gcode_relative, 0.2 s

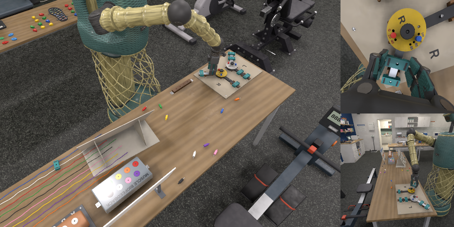R 664 174 58, -1 0 -100, 54 -84 0, 55. Base. Camera 1095 -1101 1232, -32 52 -79, 85 53 0

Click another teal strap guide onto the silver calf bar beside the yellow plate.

G91 G1 X-5.7 Y-3.8 Z-2.3 A0.0 B0.0 C0.5 S45.4
